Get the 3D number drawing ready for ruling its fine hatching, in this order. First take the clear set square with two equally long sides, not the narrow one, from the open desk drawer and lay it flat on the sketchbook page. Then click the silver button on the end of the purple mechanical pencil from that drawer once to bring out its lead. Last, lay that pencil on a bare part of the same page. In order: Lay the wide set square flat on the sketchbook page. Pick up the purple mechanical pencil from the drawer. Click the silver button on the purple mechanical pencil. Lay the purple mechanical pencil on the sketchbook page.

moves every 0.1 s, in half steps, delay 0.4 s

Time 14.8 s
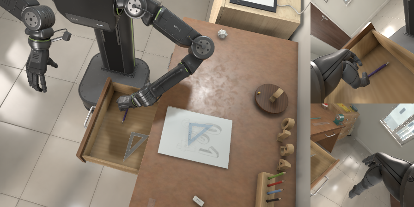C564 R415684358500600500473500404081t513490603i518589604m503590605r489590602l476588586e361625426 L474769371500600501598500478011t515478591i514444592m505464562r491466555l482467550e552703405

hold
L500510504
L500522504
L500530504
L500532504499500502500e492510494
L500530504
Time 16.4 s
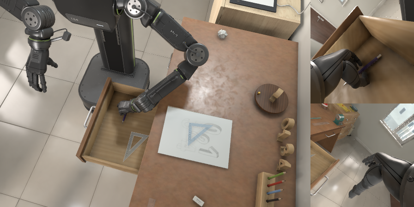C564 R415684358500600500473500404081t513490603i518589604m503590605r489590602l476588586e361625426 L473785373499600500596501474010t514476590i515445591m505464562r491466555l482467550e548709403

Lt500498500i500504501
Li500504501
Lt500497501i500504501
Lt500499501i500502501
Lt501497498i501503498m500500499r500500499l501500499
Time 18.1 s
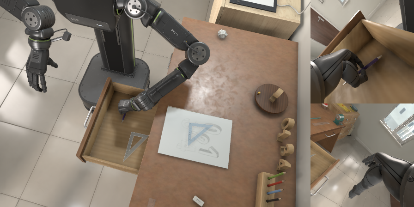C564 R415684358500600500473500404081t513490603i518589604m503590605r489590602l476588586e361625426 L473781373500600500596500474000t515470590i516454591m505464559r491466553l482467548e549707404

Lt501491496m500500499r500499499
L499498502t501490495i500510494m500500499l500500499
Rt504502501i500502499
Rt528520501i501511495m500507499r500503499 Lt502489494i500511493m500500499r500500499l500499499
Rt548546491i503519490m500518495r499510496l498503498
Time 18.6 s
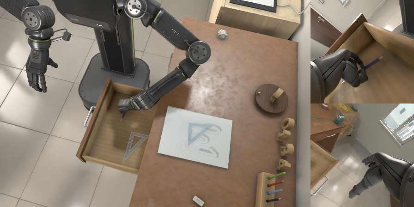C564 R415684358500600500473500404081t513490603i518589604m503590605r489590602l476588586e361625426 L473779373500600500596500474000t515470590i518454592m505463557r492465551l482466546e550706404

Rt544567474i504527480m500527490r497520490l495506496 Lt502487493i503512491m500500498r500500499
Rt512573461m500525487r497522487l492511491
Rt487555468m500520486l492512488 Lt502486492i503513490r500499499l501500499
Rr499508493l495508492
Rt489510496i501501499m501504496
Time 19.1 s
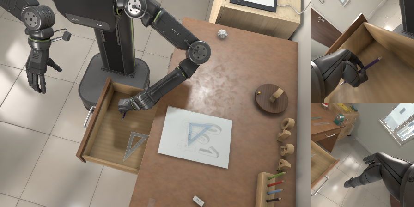C564 R415684358500600500473500404077t542509604i519599600m503598604r489594601l476588585e361625426 L473779373500600500596500474000t515470590i516455592m505463556r492465550l482466545e550706404

Rt495498505i502499501m501480514r500494505l500500499 Lt502484491i503515489m500499499r500500499
Rt493491512i502490508m501432515r502458516l502480512
Rt487486514i502485511m501411481r505422496l509445508
Rt481485511i502486509m500435450r505428461l514435479 Lt502484490i503516488m500500499r500500499l500499499
Rt485489506i501491505r499460451l510456460
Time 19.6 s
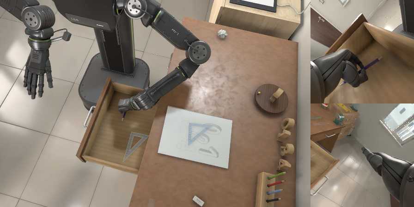C564 R415684358500600500473500404024t550585563i522616587m503628587r486617587l467601575e361625426 L473779373500600500596500474000t515470590i516455592m505463554r492464549l482466544e550706404

Rt493494502m500498480r500493469l507487465
Rt498498500i500498500m500500495r501500488
Rt500498499r501501495
R504504505498496499500i500500499 L498488499502498501500
R517512506494488499500 L497470496504494500500
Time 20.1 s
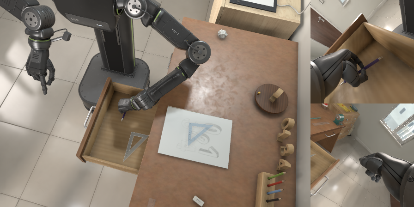C564 R415684358500600500473500404000t530569580i524595602m504533559r490531562l480531561e361625426 L473779373500600500596500474000t515469590i516454592m505462553r492464548l482465543e550706404

R536524509487476498500t499500500 L497442492508488502500
R553538511482464495500 L497418487512480504500
R569548515478456495500 L501400480518474505500
R578556515474450494500 L505388469521468506500
R583560518474446494500 L510388454526462506500
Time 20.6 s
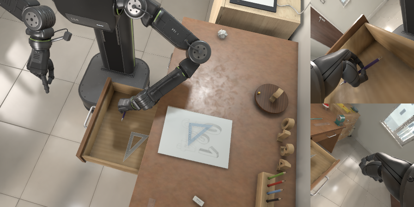C564 R416684358500600499476499403000t528565579i524590604m504533554r492532550l482531546e361625426 L473778373499600501597501475000t515469590i516454592m505462553r492464547l482465543e550705404

R586562517472442493500 L520396438534452508500
R587564520472442493500 L528406427537444510500
R587564518472442493500 L536414417541440512500
R587562515472442493500 L539418410541438512500
R585562510472442493500e499600432 L541420406541438512500
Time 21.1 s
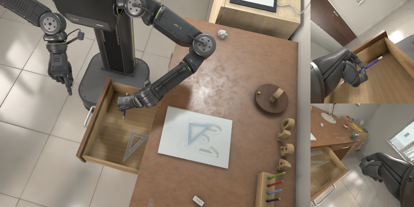C564 R431695360505599484507484402000t527566579i524589604m504533554r492532550l482531546e362628421 L474757367495599513600506495000t515469590i516455592m505462553r492464547l482465543e553698405

R580560498477450493500e500620430 L541424411540440509500
R576558483483466494500e513622435 L537428418536444509500
R566548471e528598449 L531438431532452507500
R552538468 L526452446524462506500
R535524475 L518466464516474504500
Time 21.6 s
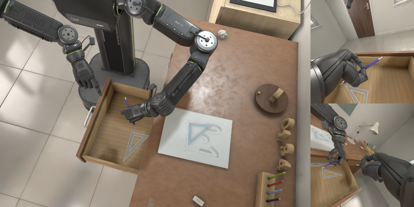C564 R450708362519593470545465418000t527566579i524589604m504533554r492532550l482531546e365642409 L481738350476590535592509539000t515469590i516455592m505462553r492464547l482465543e553695403

R518512487 L509482482508486502500
hold
R500500500
L498498504
hold
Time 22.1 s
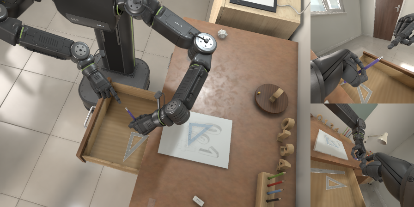C564 R464718357526591467556458428000t527566579i524589604m504533554r492532550l482531546e370659399 L487726336458580544573501568000t515469590i516455592m505462553r492464547l482465543e551694400

hold
hold
R496498503
hold
hold
R498496504
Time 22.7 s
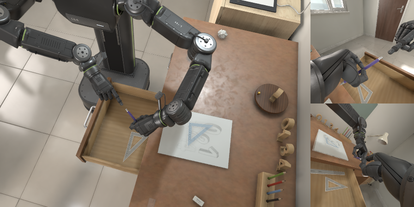C564 R465719356526591466555458428000t527566579i524589604m504533554r492532550l482531546e371661399 L487725335457579544571500570000t515469591i516455592m505462553r492464547l482465543e551694400

hold
R498498504
hold
R499500502
R506504496
R514506489
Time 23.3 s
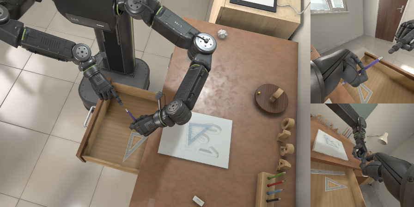C564 R464718356526591466555458428000t527566579i524589604m504533554r492532550l482531546e370660399 L487725335457579544571500570000t515469591i516455592m505462553r492464547l482465543e551694400

R517508489
R514508489
R511506492
R508506493
R507504495
R507504495 Lt503484491i504516487
R506504496
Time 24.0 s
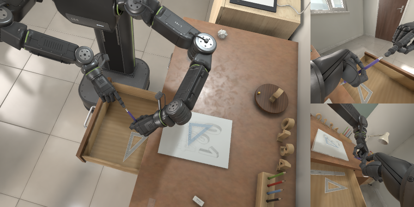C564 R467720354526591467555458428000t527566579i524589604m504533554r492532550l482531546e373662398 L487725335457579544571500570000t515469591i516455592m505462553r492464547l482465543e551694400

R505504496i501504498e505514496
R504502497i501505497e502514496
Ri501505496
Ri501506496
Ri501506495
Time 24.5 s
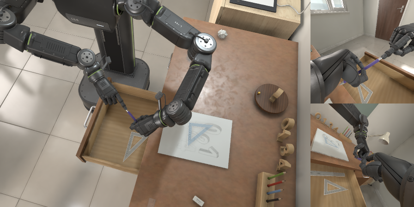C564 R469721352526590466555457428000t527566579i523588605m504533554r492532550l482531546e375663397 L487725335457579544571500570000t515469591i516455592m505462553r492464547l482465543e551694400

Ri501506495
Ri501504496
R491496509i500500501
R476484526i500500502
R457476545i500498503 L507502504496504498500
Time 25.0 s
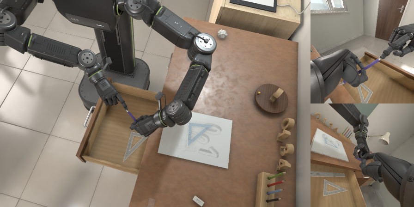C564 R469721352527590466555457429000t527566579i524589603m504533554r492532550l482531546e375665397 L487725335457579544571500570000t515469591i516455592m505462553r492464547l482465543e551694400

R443476567 L521508506494514495500
R438480576i500499501 L544518511487526491500
R445486573 L567526514480538486500
R458492555 L583532518476546481500e501492498
R476496533 L588536520474550480500e503482499
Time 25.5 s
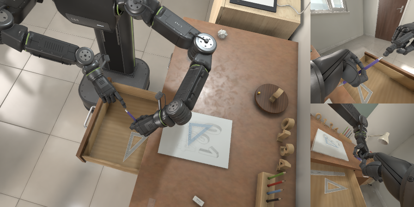C564 R466720355526590466555457428000t527566579i524593601m504533554r492532550l482531546e371663398 L487725335457579544572500570000t515470591i516455592m505462553r492464547l482465543e551694400

L588538520474552480500e505456498
L591540520474554480500e505446496
L589540519474552480500e505446496
L576540519477544484500e504464497
L559544517480536490500
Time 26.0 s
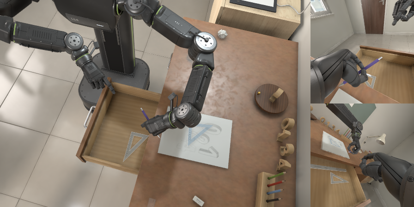C564 R456717367526590466555457428000t527566579i524592602m504533554r492532550l482531546e360661401 L500730337474587542586501552000t515470591i516455592m505462553r492464547l482465543e551692400

L543548513484526496500
L533550510487520504500
L523548507487514507500
L515538506489510508500
L507524504
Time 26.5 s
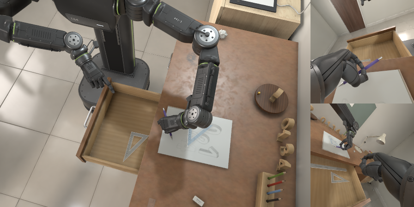C564 R456717368526591466555457428000t527566579i524592602m504533554r492532550l482531546e360661402 L520741340500596528599495516000t515470591i516455592m505462553r492464547l482465543e552684401

L503510504
hold
hold
Lt502485491i503514489
Lt501493497i502507496
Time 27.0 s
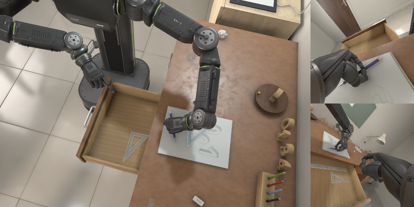C564 R456717368526591466555458428000t527566579i524592602m504533554r492532550l482531546e360661402 L525750341499598520600500505000t515470591i516455592m505462553r492464547l482465543e553686401

Lt500501500i499500500
Li499499500
Lt500502500i498498500
Lt500502500i499497500
Lt500504500i499496500
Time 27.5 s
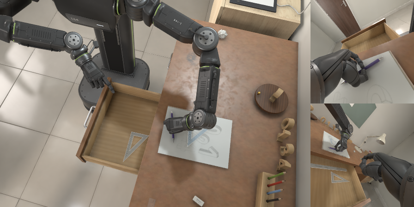C564 R456717368526591466555458428000t527566579i524592602m504533554r492532550l482531546e360661402 L525751341499598520600500505000t515470591i518455592m505462553r492464547l482465543e553686401

Lt500505500i499493500m500501504r500500501l500502502
Lt500503500m500502506r500502505l500501502
Lm500501506r500501504l500502505
Lm500500505
L498484504m500499504r500500502l500500502
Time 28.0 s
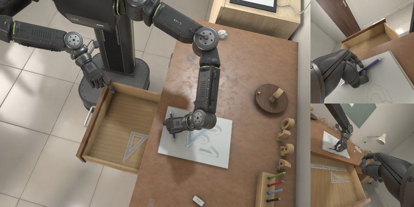C564 R456717368526591466555458428000t527566579i524592602m504533554r492532550l482531546e360661402 L525751341499598520600500505005t515474591i515451592m505462553r492464547l482465543e553686401

L498464504i500499500l500500501
L496436512498496499500t499506500i499494500r500500502l500500501
L491412522496490500500t499511500i499489499r500500502l501500502
L486400540494482499500t499511499i499490499
L482398554489474499500t499507499r500500501
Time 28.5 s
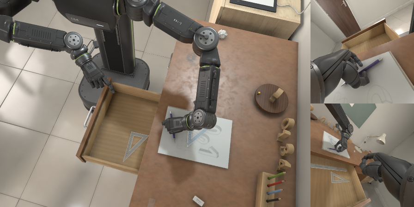C564 R456717368526591467555458428000t527566579i524592602m504533554r492532550l482531546e360661402 L525750341499598520600500505009t515476591i515446592m505464562r492466552l482467548e553686401

L480408557489472499500
L481424551491476500500i500499500r500501501
L486448536496484500500
L492474520497490501500
L495490509
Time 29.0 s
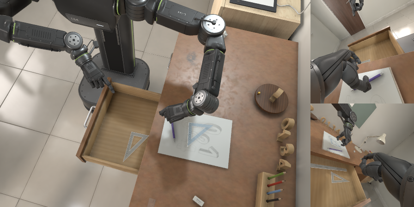C564 R456717368526591467555458428000t527566579i524592602m504533554r492532550l482531546e360661402 L523731348498599514599500516027t514488590i513434591m505463562r492466555l482467550e559683413

hold
hold
hold
hold
hold
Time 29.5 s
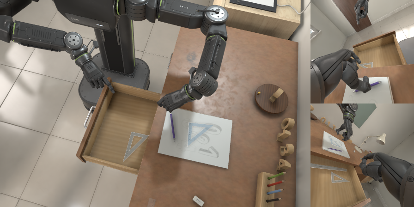C564 R456717368526591467555458428000t527566579i524592602m504533554r492532550l482531546e360661402 L521723353497599510597500526027t513488590i513434591m505463562r492467556l482467550e563682424

hold
hold
hold
hold
hold
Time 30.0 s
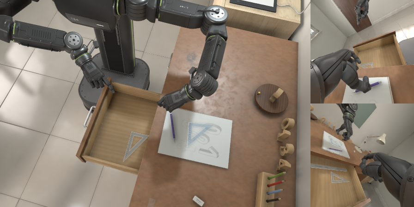C564 R456717368526591466555458428000t527566579i524592602m504533554r492532550l482531546e360661402 L521723353497599511597501526027t513488590i513434591m505463562r492467556l482467550e563682424

hold
